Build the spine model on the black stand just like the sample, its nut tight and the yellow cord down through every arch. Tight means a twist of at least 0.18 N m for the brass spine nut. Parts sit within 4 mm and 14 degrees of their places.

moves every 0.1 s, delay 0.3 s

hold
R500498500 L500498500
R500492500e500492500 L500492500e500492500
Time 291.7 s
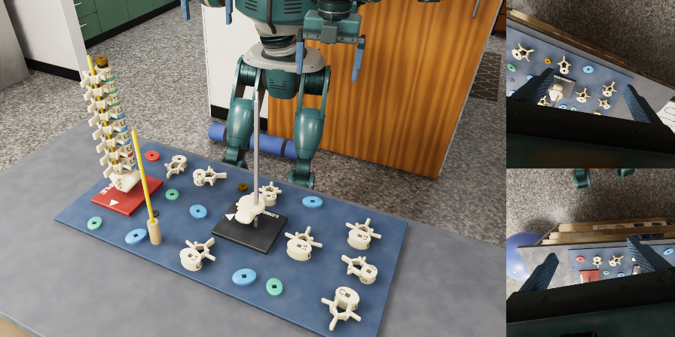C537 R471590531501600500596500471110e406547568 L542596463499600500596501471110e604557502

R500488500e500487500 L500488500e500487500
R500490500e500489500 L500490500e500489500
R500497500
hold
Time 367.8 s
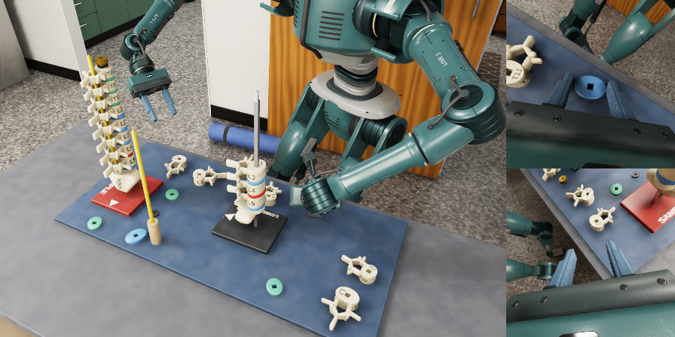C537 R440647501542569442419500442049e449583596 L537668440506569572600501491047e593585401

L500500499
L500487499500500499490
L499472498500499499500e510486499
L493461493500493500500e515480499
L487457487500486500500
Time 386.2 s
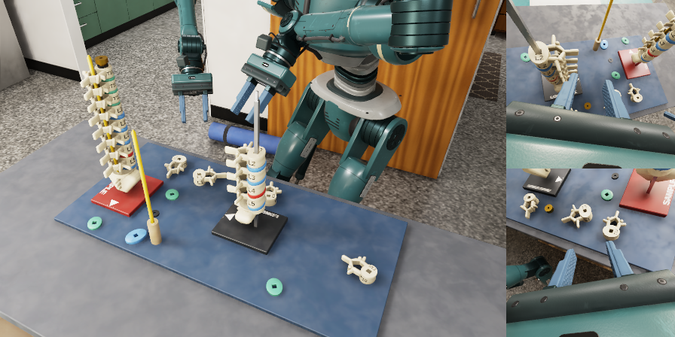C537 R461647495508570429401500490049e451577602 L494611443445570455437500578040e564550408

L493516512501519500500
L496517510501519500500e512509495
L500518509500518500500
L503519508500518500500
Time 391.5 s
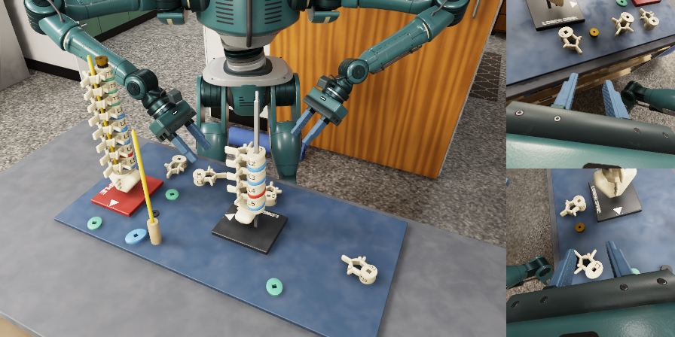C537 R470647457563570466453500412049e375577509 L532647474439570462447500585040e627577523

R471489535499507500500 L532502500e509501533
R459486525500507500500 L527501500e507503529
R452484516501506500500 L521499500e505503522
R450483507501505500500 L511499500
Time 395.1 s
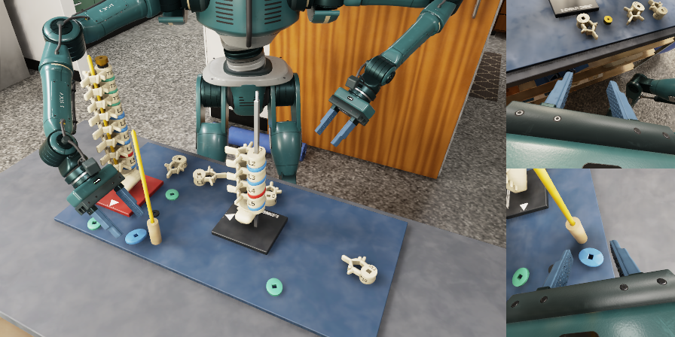C537 R435660410564569467454500411061e388588494 L549647475439569462447500585055e632577542

R504503501500513500500
R504507501500513500500
R502516501500508500500
R501523500
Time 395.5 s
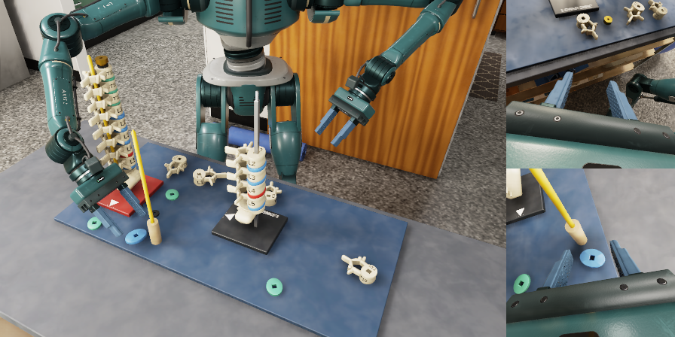C537 R436661410559570459443500418061e386585496 L549647475439569462447500585055e632576541

R504525504
R503515501
R503511503
hold
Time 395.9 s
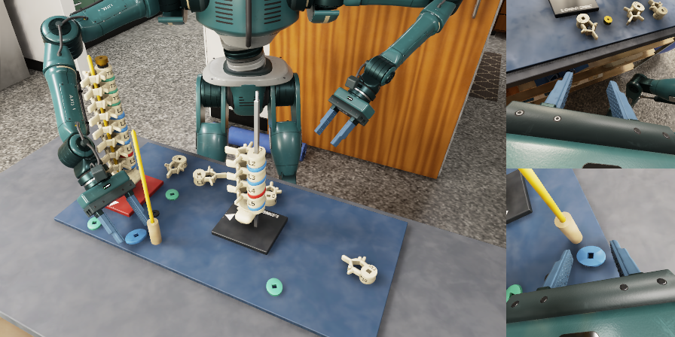C537 R436668409556569454437499423061e387589496 L549647475439569462447500585055e632576541

hold
R504502503
R504502503501499500477
hold
hold
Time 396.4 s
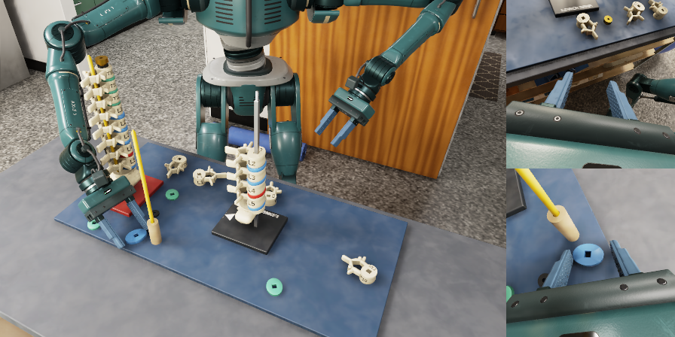C537 R436670409556569454437499423061e388591496 L549647475439569462447500585055e632576541

hold
hold
hold
R503499502500499500492
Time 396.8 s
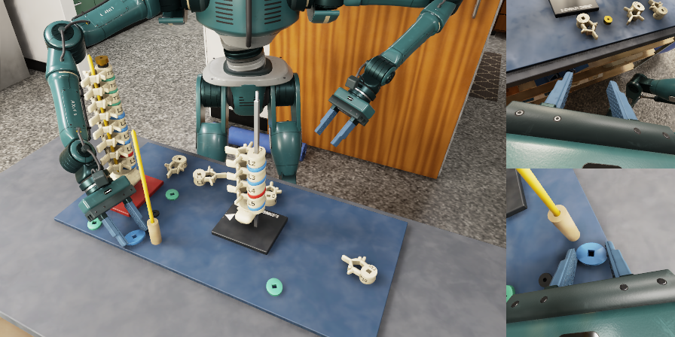C537 R436670410556569455437500422045e388591496 L549647475439569462447500585055e632576541

R503487502
R501471501500498500500
R495457498500493500500
R489452497500487500500e496478500
R485450497500483500500
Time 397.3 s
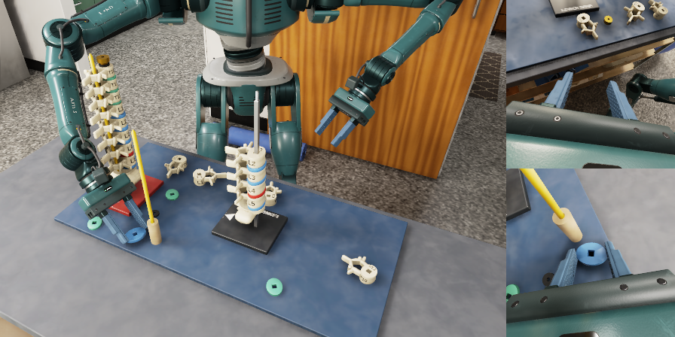C537 R436664410556569455438500422045e386587496 L549647475439569462447500585055e632576542

R486449498500482500500
R488448500500482500500
R492448501500482500500
R495447502500482500500
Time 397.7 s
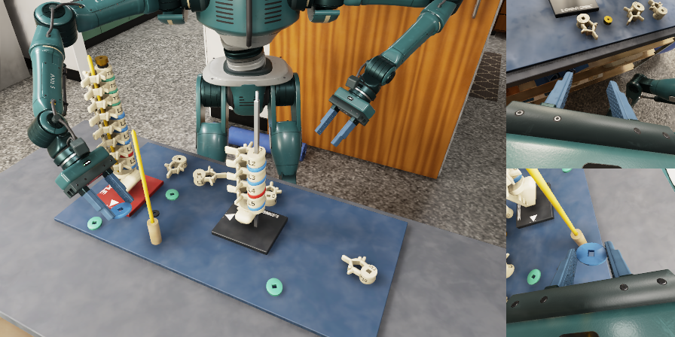C537 R431643409565569469457500410045e385579496 L549647475439569462447500585055e632576541

R498447504501482500500
R503447506501482500500
R507447507500483500500
R511448508500484500500e523476487
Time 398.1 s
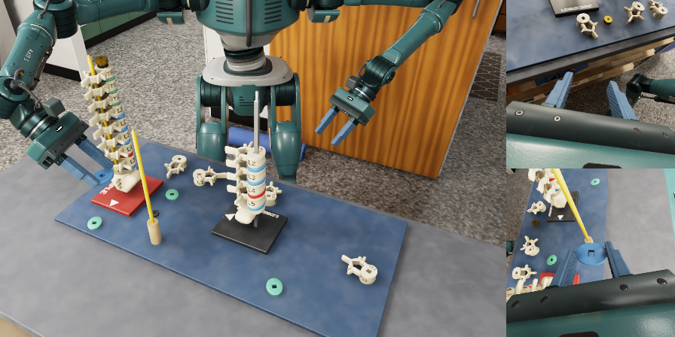C537 R428623410571569485480500402045e388573493 L549647475439569462447500585055e632576541

R514449510500485500500
R519451511500487500500
R524454512500489500500
R529459512500491500500
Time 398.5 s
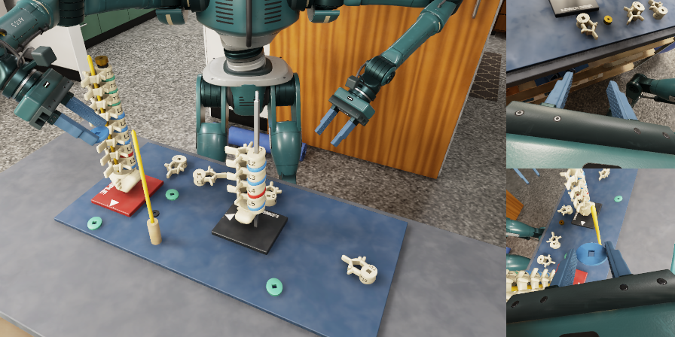C537 R431600413572569503505500400045e397565487 L549647475439569462447500585055e632576541

R535462512500493500500
R540467511
R544473511
R548481509500504499500
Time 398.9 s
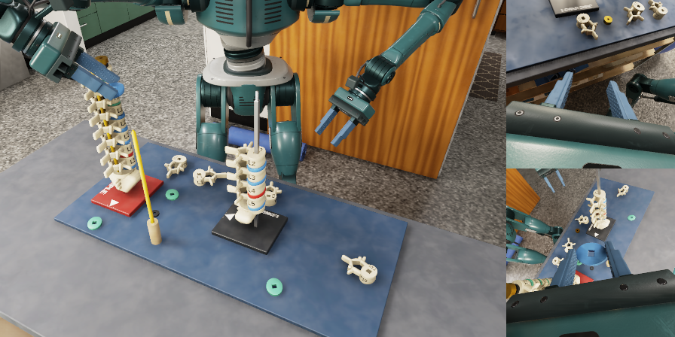C537 R442580418570570514520500402045e403556484 L549647475439569462447500585055e632576541

R550489506500508500500e499487506
R551499503500512500500e498489506
R551506499500516499500e498492505
R546513496500518499500
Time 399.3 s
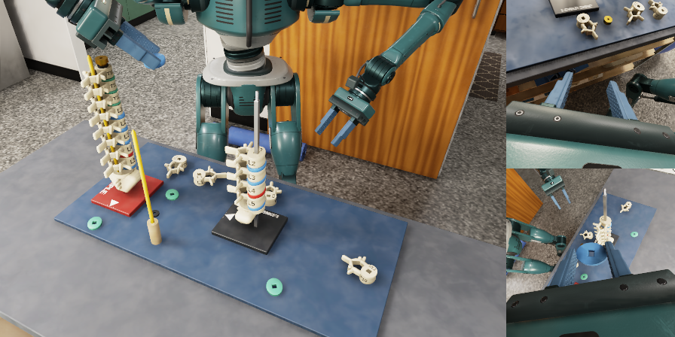C537 R465570423571570512516500401045e405548486 L549647475439569462447500585055e632576541

R540517494500519499500
R531517493499517500500
R522515494499513500500
R511509496500507499500
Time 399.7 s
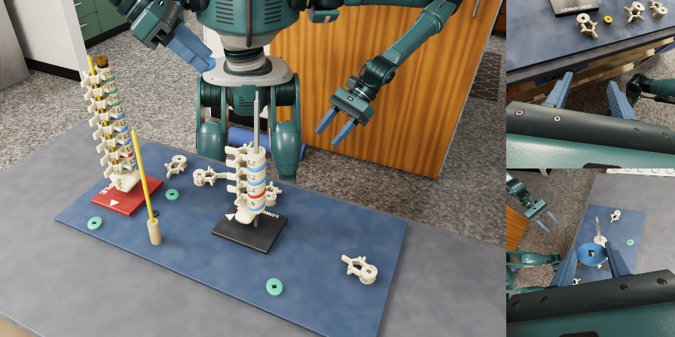C537 R486574422572570494491501400045e405545488 L549647475439569462447500585055e632576541

R503503498
hold
hold
R513501497500501501500
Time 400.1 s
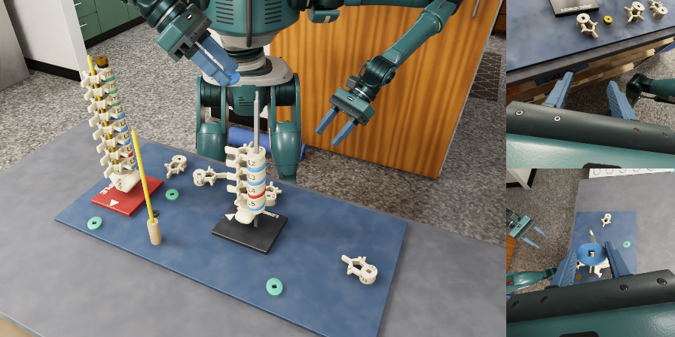C537 R492578420571569486480500402045e406544487 L549647475439569462447500585055e632576541

R525502494500502501500
R530503493
R525503494500502500500
R514505496e512498496
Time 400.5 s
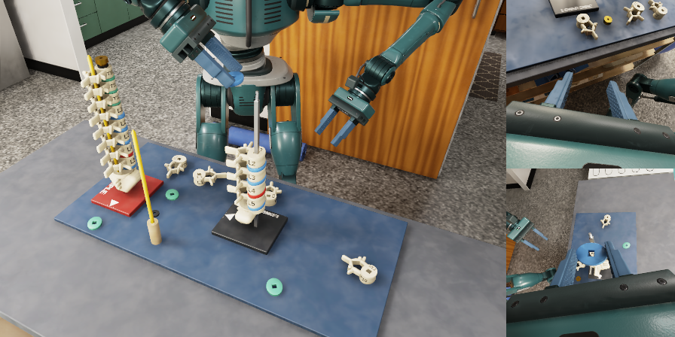C537 R495578419570570485479500402045e408544487 L549647475439569462447500585055e632576541

R505508499e503500499
R501512500e498504499
R500518500e497507498
R499524500e497509497
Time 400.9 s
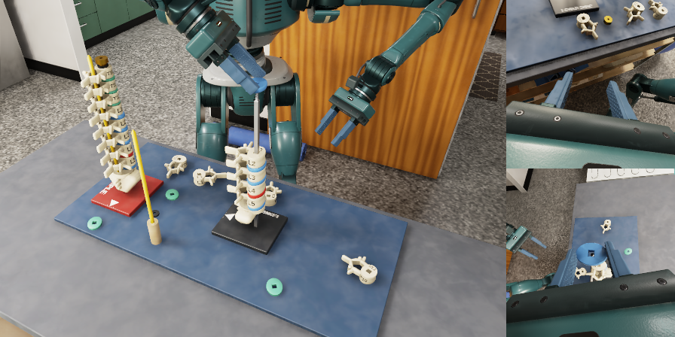C537 R504581417570570483477500403045e416543483 L549647475439569462447500585055e632576541

R499530500
R499540500500500500500
R499546500
R500547500
